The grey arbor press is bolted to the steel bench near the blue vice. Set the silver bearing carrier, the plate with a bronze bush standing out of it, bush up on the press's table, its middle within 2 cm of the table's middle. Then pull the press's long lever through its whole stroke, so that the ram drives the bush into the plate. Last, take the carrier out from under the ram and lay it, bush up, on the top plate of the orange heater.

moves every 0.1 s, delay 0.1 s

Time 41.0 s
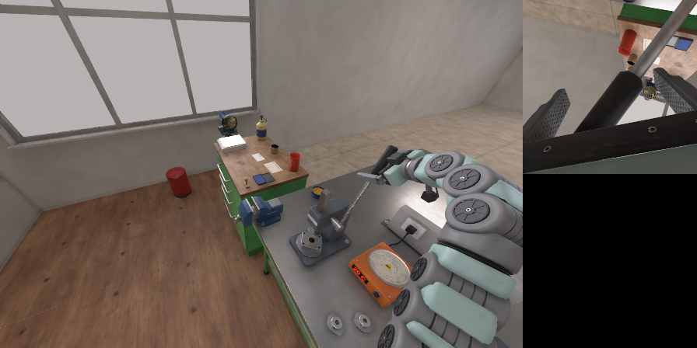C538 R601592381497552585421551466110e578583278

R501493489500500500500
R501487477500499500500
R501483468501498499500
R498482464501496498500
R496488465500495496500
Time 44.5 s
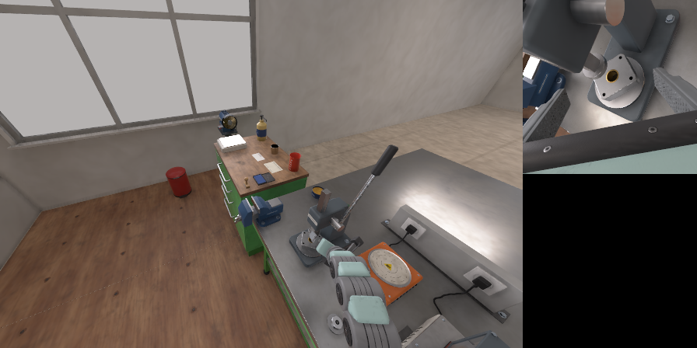C538 R564669350513569571584530456110e554639246

R490530510498490484500e483519504
R490531509498490484500e482522505
R490528509498491486500
R494519505499494491500
hold
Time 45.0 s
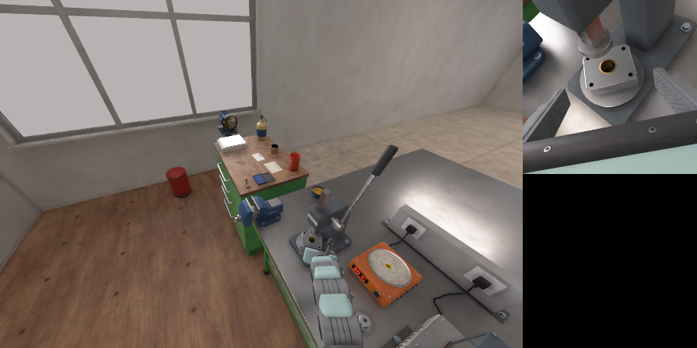C538 R559685355519567572596503472110e546648248

hold
hold
hold
hold
R502508508
R504517517500501500500
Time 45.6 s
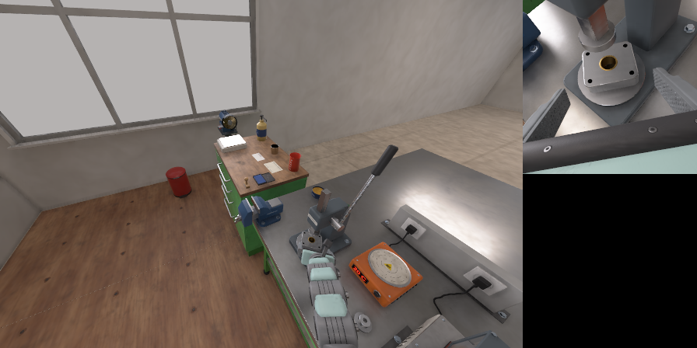C538 R558687355519567572597500474110e545649248

R506524525
R508530528
R508530528500502500500
R506527526500502500460
R506523521500501499460
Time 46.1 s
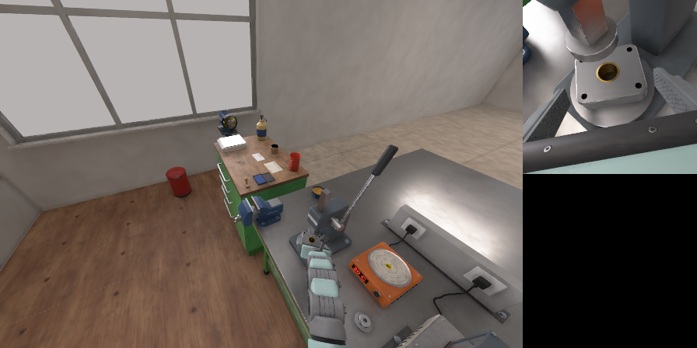C538 R561700368519567572596501474110e538654261

R504518517500501499460
R503510510
R501505502499501500460
R499504499499500500490
R499504498499500500490
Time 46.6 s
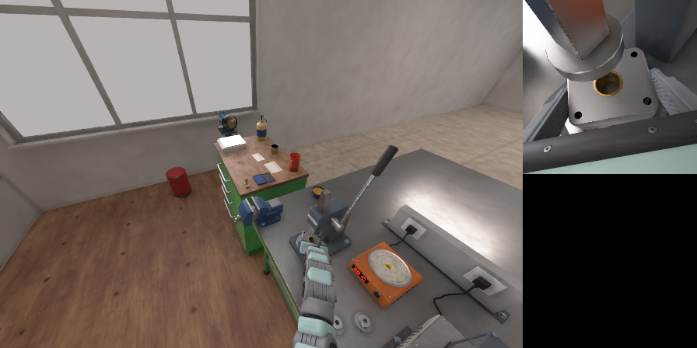C538 R564706376520567572596501473100e534656269

R499504498499500500490
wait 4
R498497493
R496491485
R493486473500500500500
R492484464
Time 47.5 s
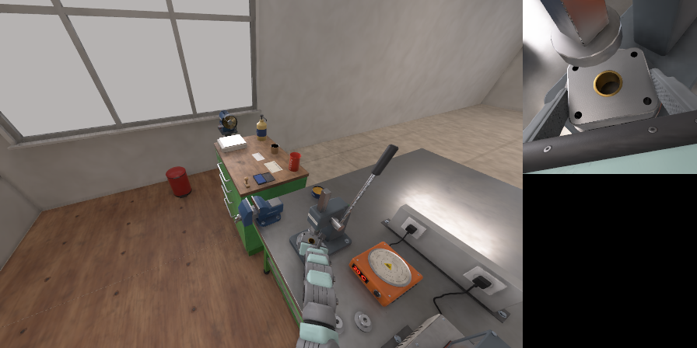C538 R562704371520568571596500472100e535656266

R491489457501501500500
R494490460501502500500
R502491464500505501500e512494465
R512490469500507501500
R523490475501511500500
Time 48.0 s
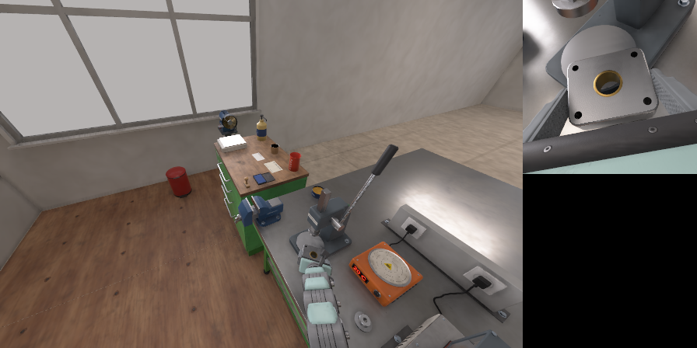C538 R560699350525567570594500467100e542655245

R530488481501514500500
R538488486500516500500
R543486488501518500500
R544485488501519499500
R544487487501519499500
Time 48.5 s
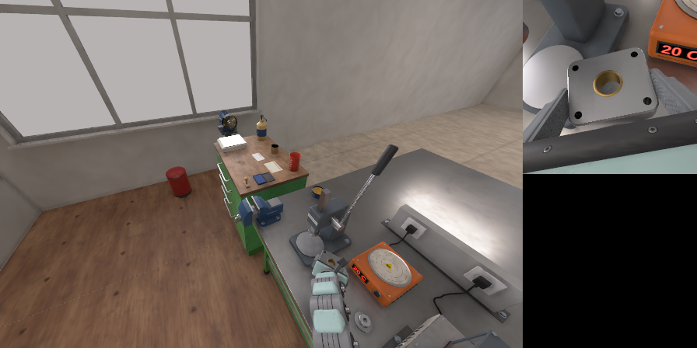C538 R577694340542568560582500442100e545653241

R544488488501519499500
R544488486500519499500e504491513
R544486487500518499500e505489515
R543485488501518499500e505489518
R543488486501519499500
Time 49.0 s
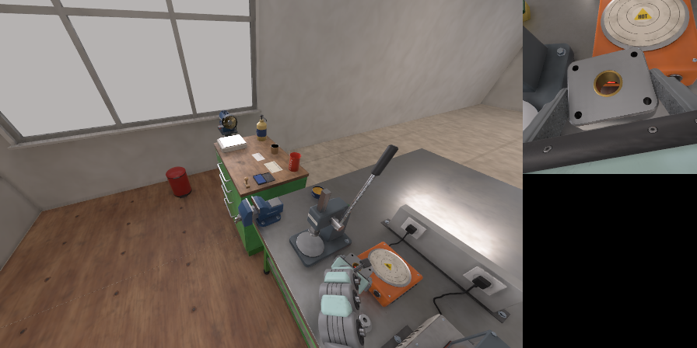C538 R600689334560568543559500419100e546649247

R540488486500518499500
R525489493500512499500
R509493498
hold
R501497500
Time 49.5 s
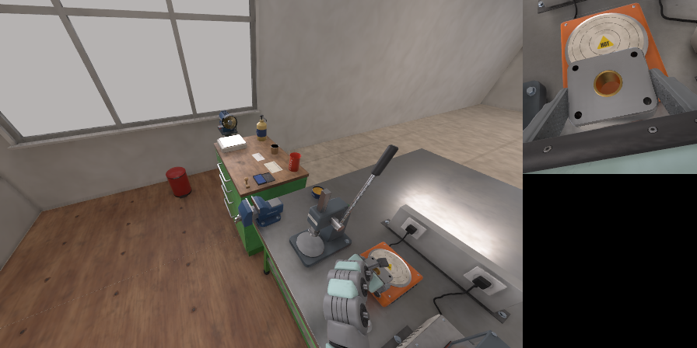C538 R613686329568568529540499409100e547646255

hold
hold
R501497501
hold
hold
hold
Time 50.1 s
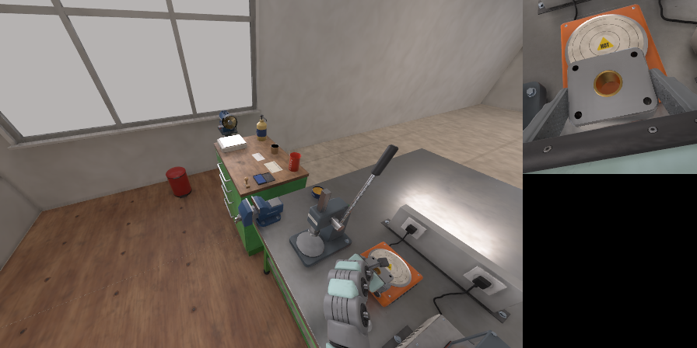C538 R613686329568568529540499408100e547646255

R511500506501500499500
R524502511
R535503516
R540505517
R538506516e502492536
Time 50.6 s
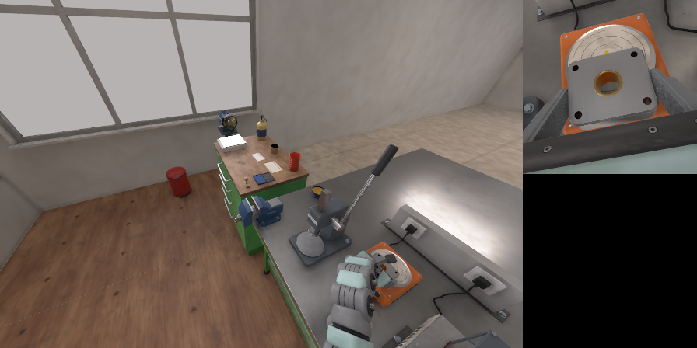C538 R625689334567568530540500409100e548644262

R533506514e504492533
R529507512
R523509510
R512510506
R504511503500500500510
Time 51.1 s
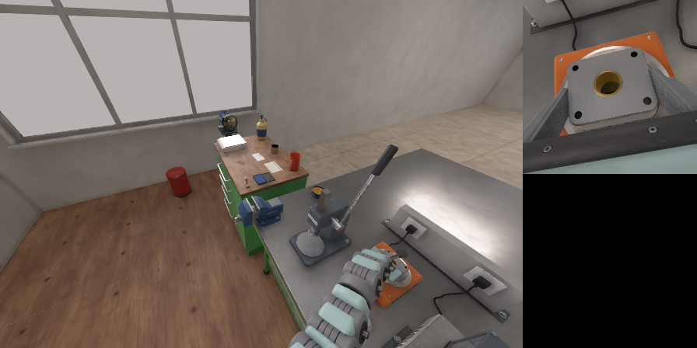C538 R640694341568567530541500409100e550637281

R501507500
hold
hold
hold
hold
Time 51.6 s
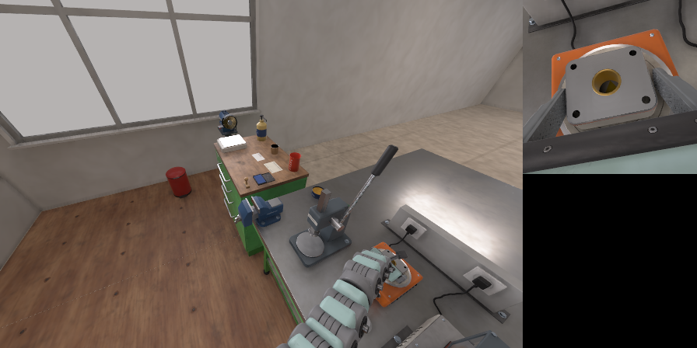C538 R641697342568567530541500409110e550636283

hold
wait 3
R499501500
hold
hold
R500500500
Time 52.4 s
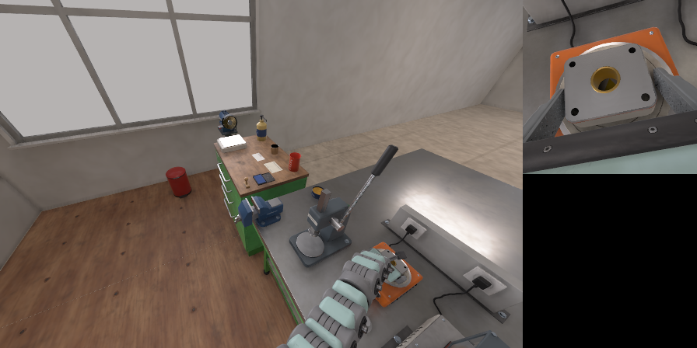C538 R641697341568567530541500409110e550636283

hold
R499499499
R494491496
R487483493
R482475491e495506474
R478470491
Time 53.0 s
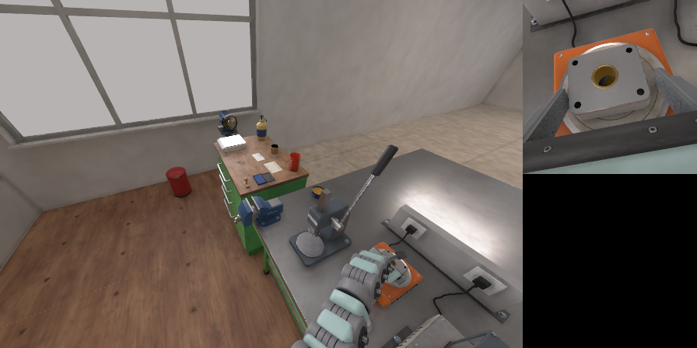C538 R637692339568567530541500409110e549639278

R475466490
R474467489
R474467490
R476468489
R485480492
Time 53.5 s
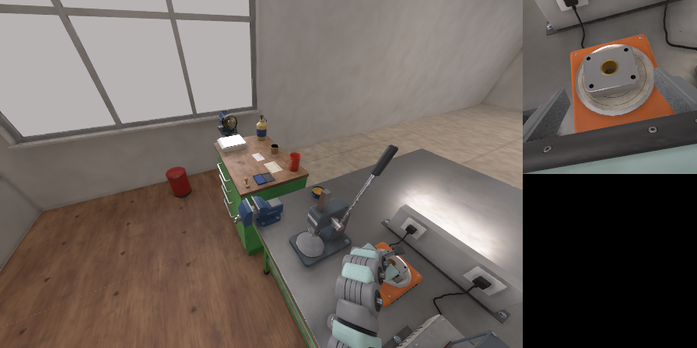C538 R623674334568566531541500409110e550638263

R495493497
hold
hold
hold
hold
R500499500
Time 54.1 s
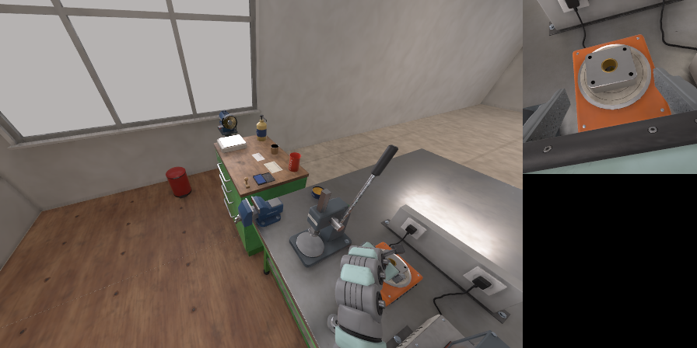C538 R620671332568567530541500409110e551636260

hold
R501499500
hold
hold
hold
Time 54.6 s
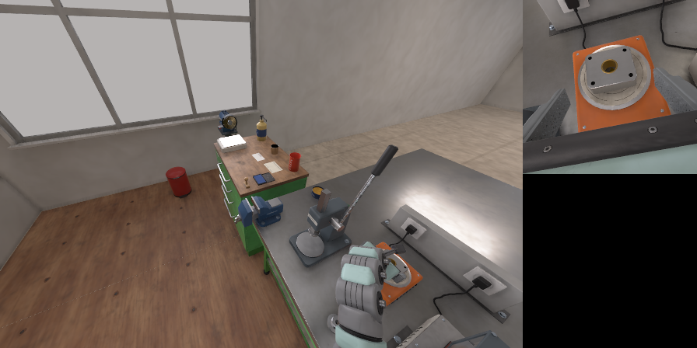C538 R620671332568567530541500409110e551636260

hold
hold
hold
hold
hold
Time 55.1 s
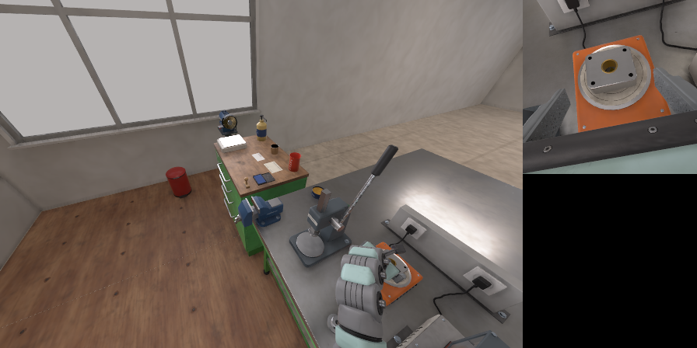C538 R620671332568567530541500409110e551636260

hold
hold
hold
hold
hold
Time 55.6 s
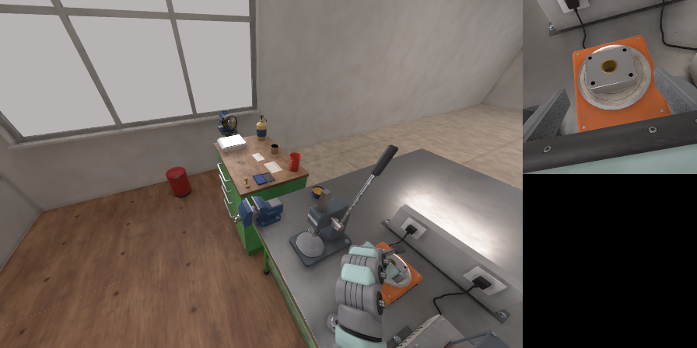C538 R620671332568567530541500409110e551636260

done
